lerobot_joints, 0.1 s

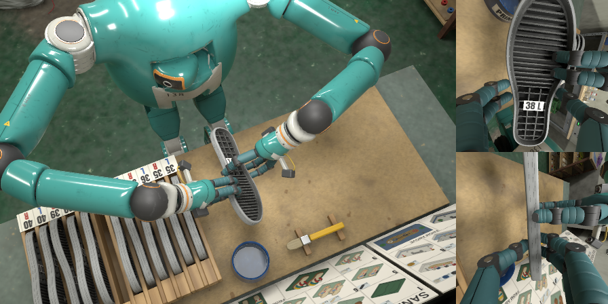R joints 98 63 -77 102 127 -48 -41, 476 -17 213, -1 72 -70, 2 70 72, 5, tips 0 -11 144, 12 12 146, -12 11 145. L joints 71 57 -42 112 -77 67 -26, 431 26 197, -2 -70 -71, 0 -71 70, 72, tips 0 48 145, 12 -43 146, -12 -40 147. Torso joints 461. Base. Camera 727 -110 1118, -35 13 -93, 38 92 -2
{"right_j1.pos": 98.3, "right_j2.pos": 63.5, "right_j3.pos": -77.0, "right_j4.pos": 102.5, "right_j5.pos": 126.8, "right_j6.pos": -48.2, "right_j7.pos": -41.4, "right_grip.pos": 4, "right_thumb_x.pos": 0.0, "right_thumb_y.pos": -10.9, "right_thumb_z.pos": 144.1, "right_index_x.pos": 11.5, "right_index_y.pos": 12.5, "right_index_z.pos": 145.6, "right_middle_x.pos": -11.5, "right_middle_y.pos": 10.8, "right_middle_z.pos": 145.1, "left_j1.pos": 71.1, "left_j2.pos": 56.6, "left_j3.pos": -41.9, "left_j4.pos": 112.4, "left_j5.pos": -77.4, "left_j6.pos": 66.8, "left_j7.pos": -26.3, "left_grip.pos": 57, "left_thumb_x.pos": 0.0, "left_thumb_y.pos": 47.5, "left_thumb_z.pos": 145.4, "left_index_x.pos": 11.5, "left_index_y.pos": -43.0, "left_index_z.pos": 146.5, "left_middle_x.pos": -11.5, "left_middle_y.pos": -40.0, "left_middle_z.pos": 146.6, "t1.pos": 461.1, "forward.pos": 0.0, "left.pos": 0.0, "turn_left.pos": 0.0}

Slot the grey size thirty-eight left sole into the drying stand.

{"right_j1.pos": 99.8, "right_j2.pos": 65.9, "right_j3.pos": -77.9, "right_j4.pos": 102.9, "right_j5.pos": 126.3, "right_j6.pos": -51.1, "right_j7.pos": -41.6, "right_grip.pos": 0, "right_thumb_x.pos": 0.0, "right_thumb_y.pos": 9.3, "right_thumb_z.pos": 133.2, "right_index_x.pos": 11.5, "right_index_y.pos": -4.7, "right_index_z.pos": 138.4, "right_middle_x.pos": -11.5, "right_middle_y.pos": -4.0, "right_middle_z.pos": 138.5, "left_j1.pos": 74.3, "left_j2.pos": 60.3, "left_j3.pos": -41.7, "left_j4.pos": 113.5, "left_j5.pos": -75.4, "left_j6.pos": 72.4, "left_j7.pos": -24.7, "left_grip.pos": 66, "left_thumb_x.pos": 0.0, "left_thumb_y.pos": 51.8, "left_thumb_z.pos": 145.3, "left_index_x.pos": 11.5, "left_index_y.pos": -49.0, "left_index_z.pos": 146.5, "left_middle_x.pos": -11.5, "left_middle_y.pos": -49.4, "left_middle_z.pos": 146.5, "t1.pos": 460.9, "forward.pos": 0.0, "left.pos": 0.0, "turn_left.pos": 0.0}
